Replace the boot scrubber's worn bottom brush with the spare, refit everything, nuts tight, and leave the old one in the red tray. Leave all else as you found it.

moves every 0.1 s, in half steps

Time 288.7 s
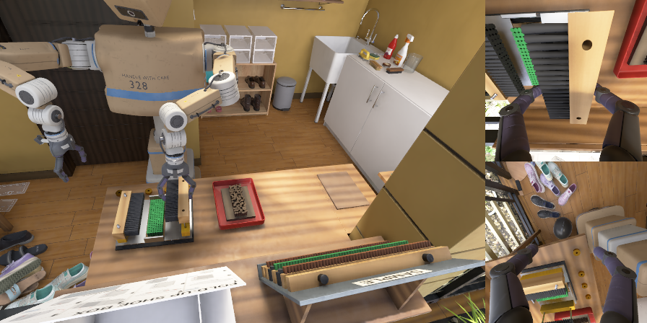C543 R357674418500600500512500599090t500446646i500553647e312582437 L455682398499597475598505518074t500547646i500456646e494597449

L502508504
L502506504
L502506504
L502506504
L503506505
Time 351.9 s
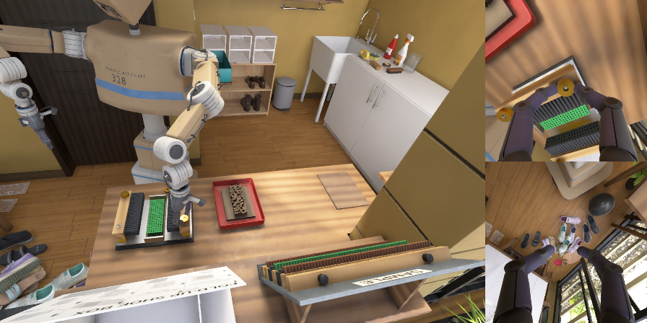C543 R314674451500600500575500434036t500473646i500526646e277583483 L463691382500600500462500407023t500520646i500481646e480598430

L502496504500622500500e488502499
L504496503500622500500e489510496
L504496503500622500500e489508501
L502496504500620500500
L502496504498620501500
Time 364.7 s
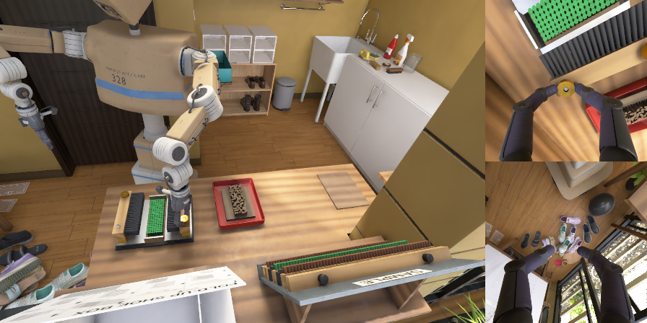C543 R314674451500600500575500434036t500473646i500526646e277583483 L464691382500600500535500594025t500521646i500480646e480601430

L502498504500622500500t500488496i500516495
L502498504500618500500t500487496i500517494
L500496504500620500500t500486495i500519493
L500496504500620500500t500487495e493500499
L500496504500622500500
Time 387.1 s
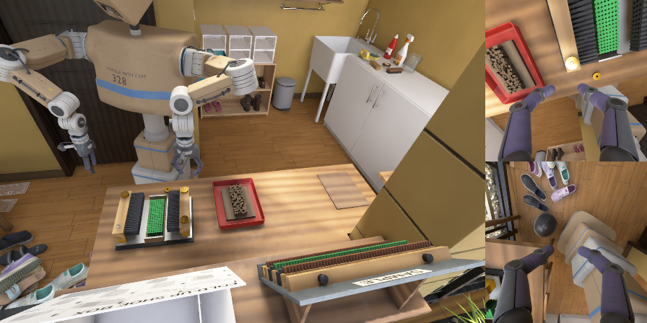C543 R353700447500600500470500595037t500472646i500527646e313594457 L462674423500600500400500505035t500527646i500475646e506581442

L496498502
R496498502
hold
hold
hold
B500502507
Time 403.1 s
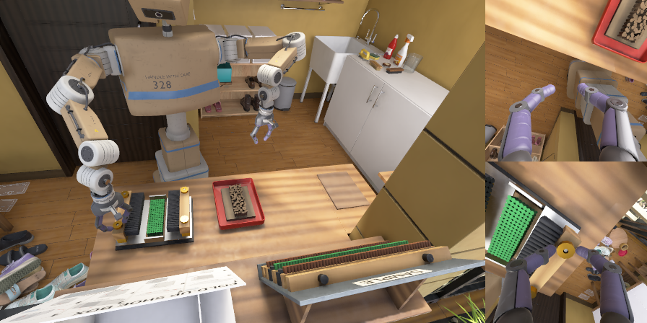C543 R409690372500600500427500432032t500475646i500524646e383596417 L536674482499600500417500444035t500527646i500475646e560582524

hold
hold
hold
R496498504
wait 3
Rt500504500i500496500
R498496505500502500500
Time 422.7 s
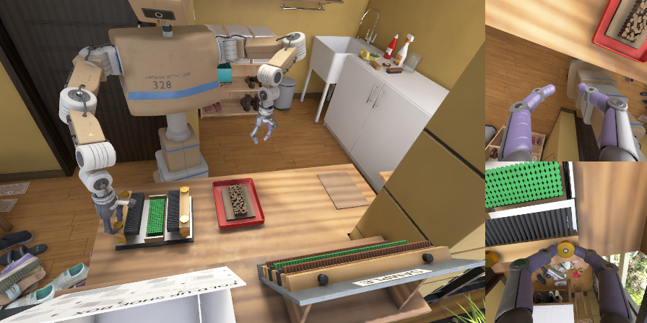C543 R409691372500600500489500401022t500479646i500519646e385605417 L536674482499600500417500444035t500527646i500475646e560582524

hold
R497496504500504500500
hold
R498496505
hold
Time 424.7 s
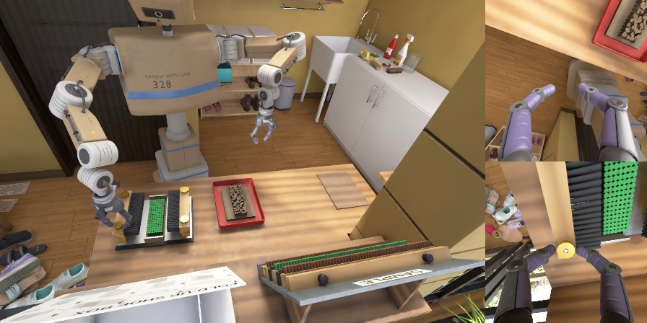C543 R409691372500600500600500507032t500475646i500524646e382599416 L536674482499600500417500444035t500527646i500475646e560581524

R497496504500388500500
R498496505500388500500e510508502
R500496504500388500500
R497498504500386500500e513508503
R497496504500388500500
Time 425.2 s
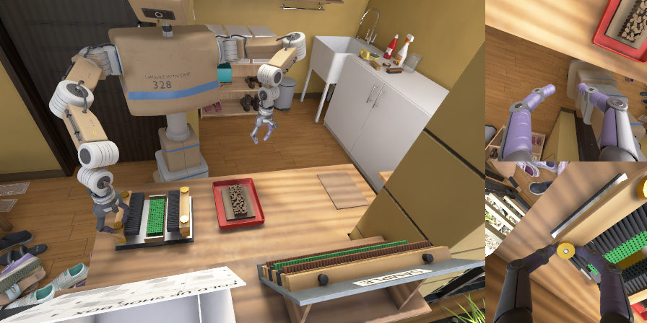C543 R409691372500600500544500590032t500475646i500524646e383600417 L536674482499600500417500444035t500527646i500475646e560581524

R497498504500388500500e510506502
R498498505500388500500e510510502
R498496505500388500500e510510502
R497496504499388498500e505502502
R496498504499388498500e503504501
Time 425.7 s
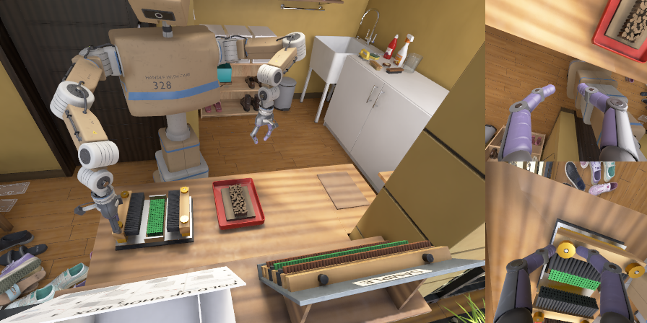C543 R409691372500600500445500584032t500475646i500524646e383600417 L536674482499600500417500444035t500527646i500475646e560582524

R497498504500388500500
R498498505500386500500e511506504
R500496504500386500500e510508502
R497498504500386500500e508508503
R497496504499388498500e505502502
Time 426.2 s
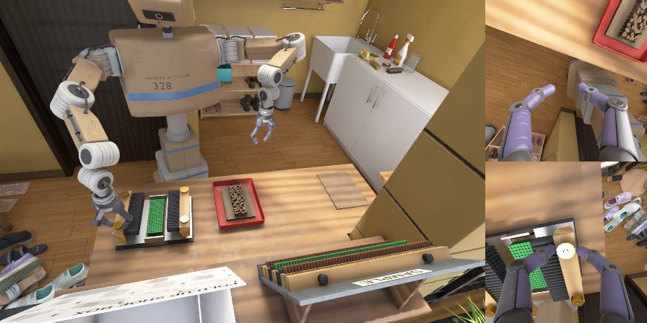C543 R409692372500600501400500496032t500475646i500524646e383600417 L536674482499600500417500444035t500527646i500475646e560582525

R497494504499394498500
R496498506500434500500
R498500505500476500500
hold
R497496504
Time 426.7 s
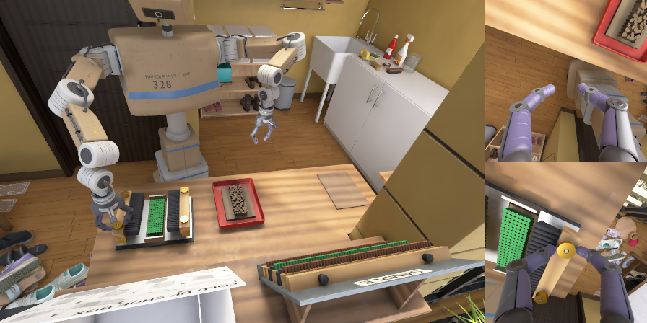C543 R409691372500600500415500447032t500475646i500524646e383598417 L536674482499600500417500444035t500527646i500475646e560581524

Rt500505500i500495500
hold
Rt500505500
Rt500501500i500499500
Rt500512496i500483494
Rt500523490i500468485
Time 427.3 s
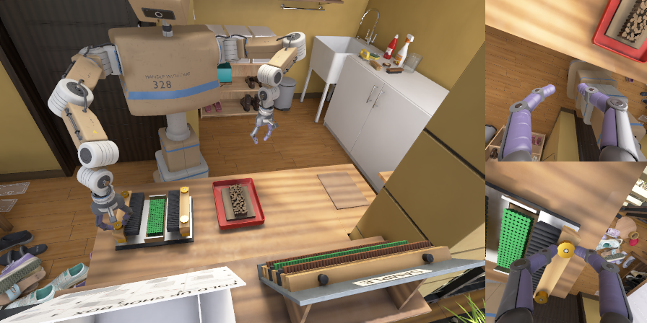C543 R409691372500600500415500448023t500480646i500519646e383598417 L536674482499600500417500444035t500527646i500475646e560581524

R497498504500508500500t500529485i500459476
R497498504500544500500i500461477
R497496504498582501500t500529485i500460476
R497496504498604501500
R497496504500606500500
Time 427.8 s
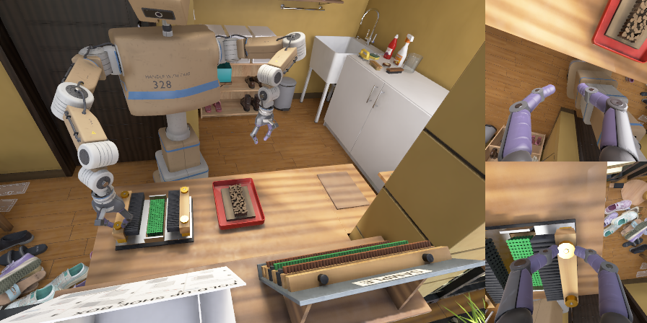C543 R409691372500600500401500515021t500481645i500519646e383602417 L536674482499600500417500444035t500527646i500475646e560581524

R497496504500608500500
R497496504500608500500
R497496504500610500500
R497496504500606500500e508504503
R496496506498606501500
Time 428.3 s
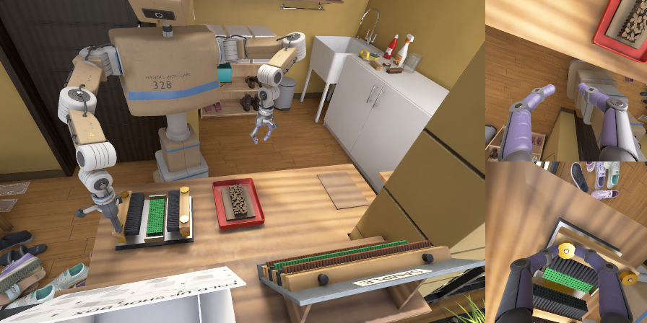C543 R409692372500600500450500586021t500481645i500519646e385604417 L536674482499600500417500444035t500527646i500475646e560582524

R496496506498606501500e504500500
R496496504500608500500
R497496504500606500500e511500504
R498496505500608500500
R496496506500604500500e506500504
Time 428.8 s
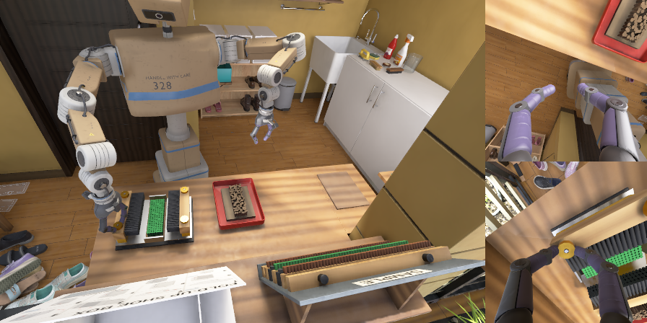C543 R409692372500600501545500589021t500481645i500519646e384604417 L536674482499600500417500444035t500527646i500475646e560582525

R498496505500582500500
R498496505498556501500
R498496505498542501500
R498496505499540498500e502500499
R498496505499540498500
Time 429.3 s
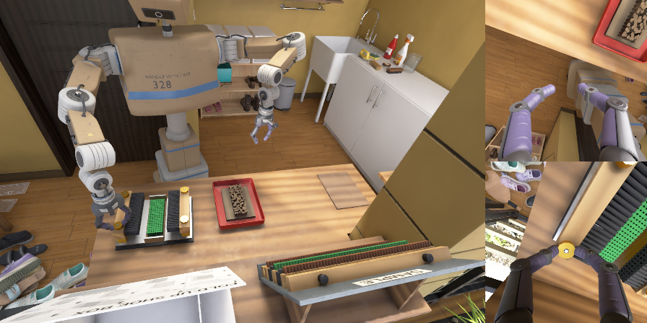C543 R409692372500600500582500557021t500481645i500519646e384604417 L536674482499600500417500444035t500527646i500475646e560581524

R498496505500540500500
R498496505500540500500e510500502
R498496505500540500500
R498496505500540500500
R498496505500540500500e510502502
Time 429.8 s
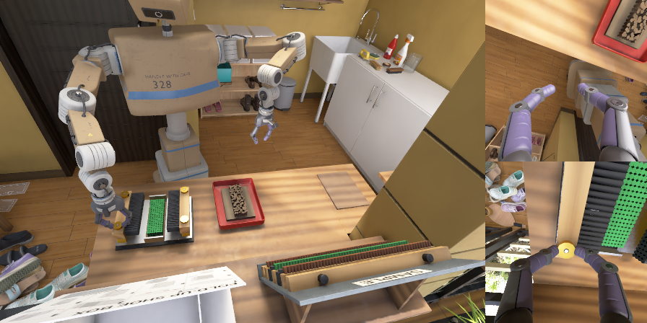C543 R409692372500600500597500523021t500481645i500519646e385605417 L536674482499600500417500444035t500527646i500475646e560581524

R498496505500540500500
R498496505500540500500
R498496505500540500500e505498502
R498496505498542501500
R498496505498540501500
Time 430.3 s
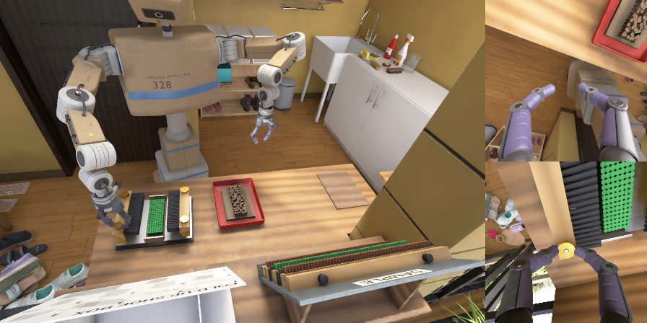C543 R409692372500600500599500486021t500481645i500519646e384604417 L536674482499600500417500444035t500527646i500475646e560582524

R498496505500540500500
R497496504500540500500e511500504
R498496505500540500500
R498496505500540500500
R497496504500540500500
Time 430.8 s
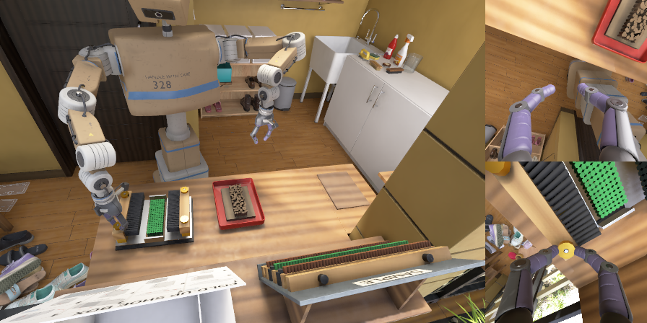C543 R409692372500600500587500451021t500481645i500519646e385604417 L536674482499600500417500444035t500527646i500475646e560582524

R497496504500540500500
R498496505500542500500e503496501
R498496505498542501500
R498496505500540500500
R498496505499530498500
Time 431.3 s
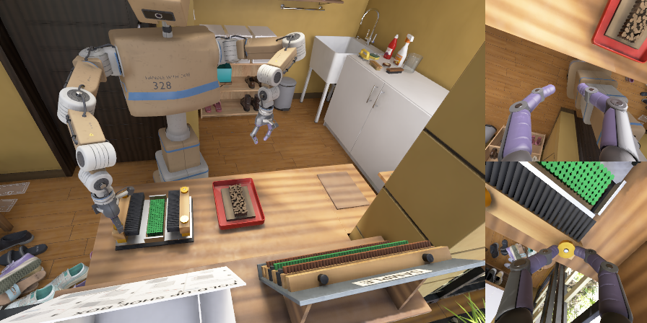C543 R408692372500600500564500423020t500481645i500518646e384604417 L536674482499600500417500444035t500527646i500475646e560582525

R498496505500520500500
R498496505500516500500
R498496505500514500500e508494503
R498496505500514500500
R498496505500514500500
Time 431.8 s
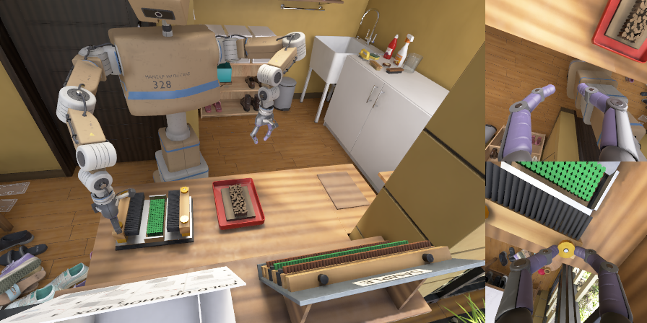C543 R408692372500600500554501416021t500481645i500519646e384604417 L536674482500600500417500444035t500527646i500475646e560581524

R498496505500516500500
R498496505500516500500
R498496505500516500500
R498496505500514500500
R498496505500498500500
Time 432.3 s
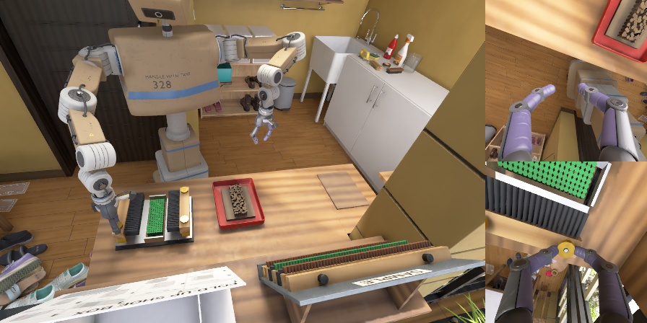C543 R408692372500600501544501410021t500481645i500519646e385604417 L536674482499600500417500444035t500527646i500475646e560582524

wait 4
Rt500522490i500468484
Rt500508497i500488496
Rt500499500i500501500
Rt500497500i500503500
Rt500496500i500505500
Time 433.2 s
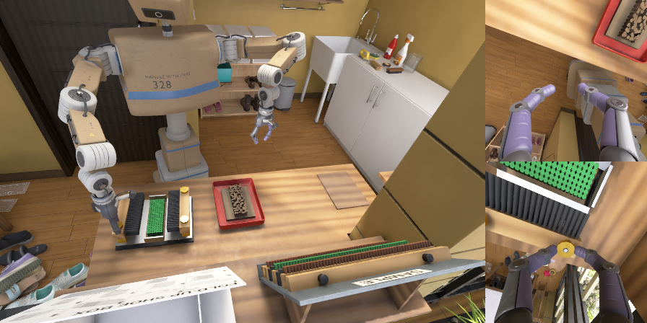C543 R409692372500600501547501412026t500478646i500520646e385604417 L536674482499600500417500444035t500527646i500475646e560581524

Rt500495500i500506500
hold
Rt500498500
R496494506
R496474509500498500500
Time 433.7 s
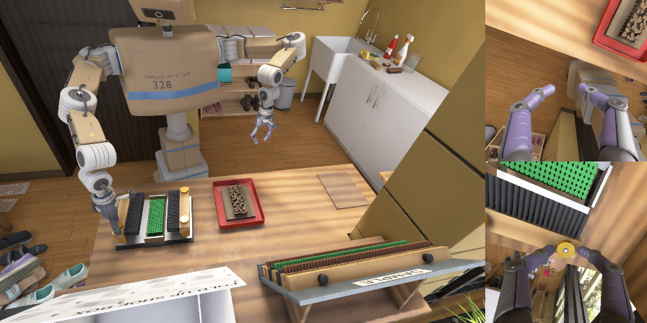C543 R409691372500600501547501412036t500473646i500526646e385604417 L536674482499600500417500444035t500527646i500475646e560581524

R495456516500494500500e475462495
R491454540500480500500e443448493
R486464565500466500500e423454494
R484468589500452500500e415462500
R480472599500444500500e428460507
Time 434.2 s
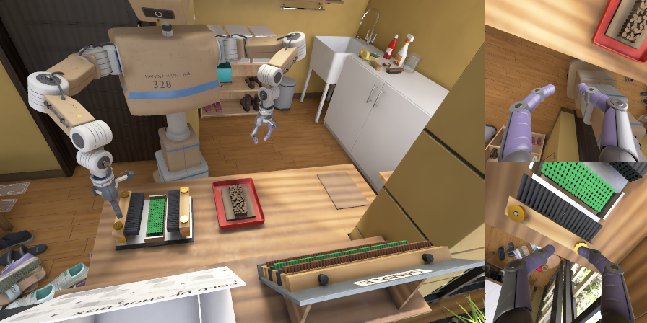C543 R406682383500600499566500425036t500473646i500526646e367592416 L536674482499600500417500444035t500527646i500475646e560581524

R480474608502442499500e438464511
R482472607504442500500e450470512
R481474601503444501500e461480511
R483476591503448501500e471482510
R489482568503460501500
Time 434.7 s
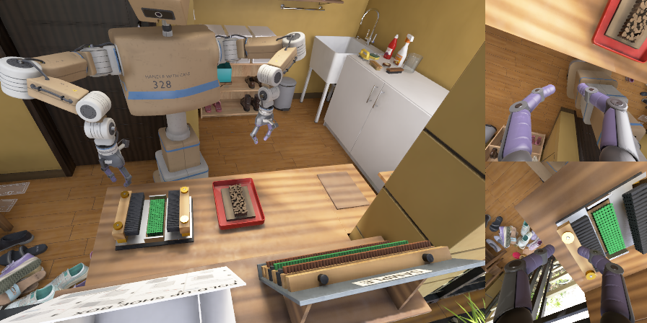C543 R401675410500600499594499467036t500473646i500526646e353585419 L536674482499600500417500444035t500527646i500475646e560581524

R492488546503474501500
R495492522503488501500e501490502
hold
hold
hold
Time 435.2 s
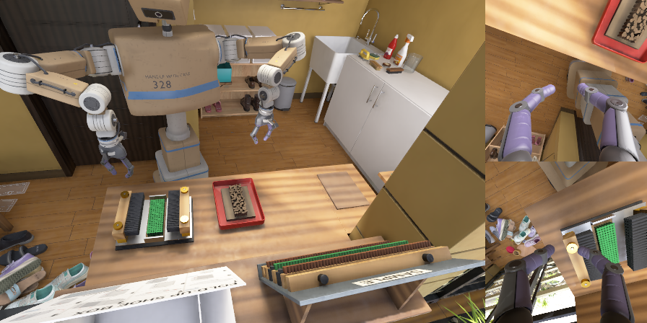C543 R400674415500600500598500478036t500473646i500526646e352583420 L536674482499600500417500444035t500527646i500475646e560582524

hold
hold
R501498502
hold
hold
hold
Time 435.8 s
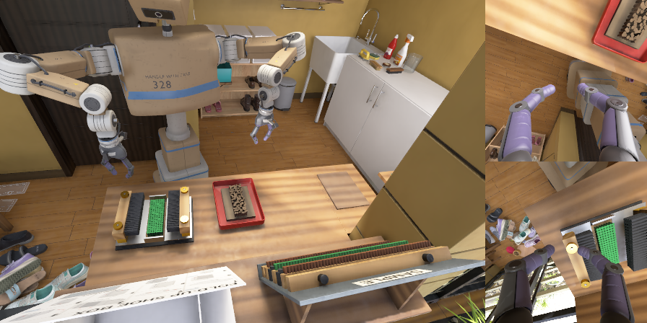C543 R401674415500600500598500478036t500473646i500526646e352583419 L536674482499600500417500444035t500527646i500475646e560582524

hold
hold
hold
hold
hold
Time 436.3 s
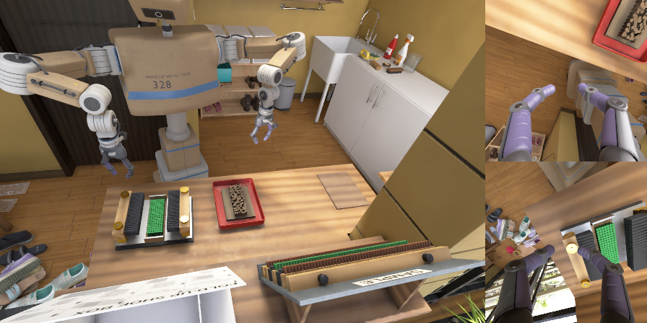C543 R401674415500600500598500478036t500473646i500526646e352583419 L536674482499600500417500444035t500527646i500475646e560582524

done
